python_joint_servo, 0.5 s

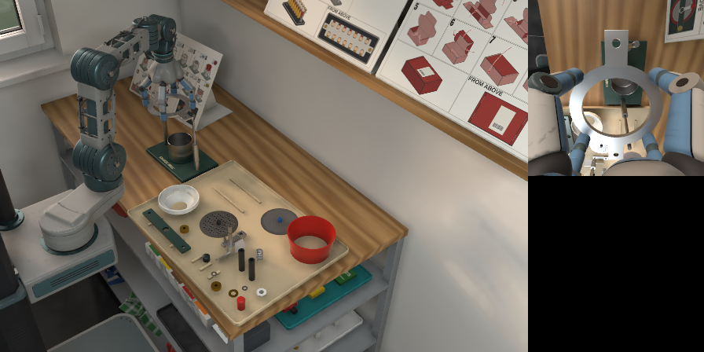R joints -24 0 3 95 -3 82 69, 516 212 242, 0 1 -100, 75 -67 0, 132, tips 0 -74 157, 75 0 158, 0 76 158, -76 0 158. Torso joints 594. Base. Camera -220 -1282 1263, 47 62 -63, 80 -60 1
arm.servo_j([-0.425, 0.000, 0.044, 1.658, -0.045, 1.436, 1.198])
arm.gripper.move(0.132)
arm.move_thumb(0.000, -0.074, 0.157)
arm.move_index(0.075, 0.000, 0.158)
arm.move_middle(0.000, 0.076, 0.158)
arm.move_ring(-0.076, 0.000, 0.158)
torso.move(0.594)
base.move(0.000, 0.000, 0.000)

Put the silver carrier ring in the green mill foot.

arm.servo_j([-0.414, 0.005, 0.114, 1.580, -0.051, 1.444, 1.186])
arm.gripper.move(0.117)
arm.move_thumb(0.000, -0.051, 0.157)
arm.move_index(0.040, 0.002, 0.157)
arm.move_middle(0.000, 0.039, 0.156)
arm.move_ring(-0.042, 0.002, 0.157)
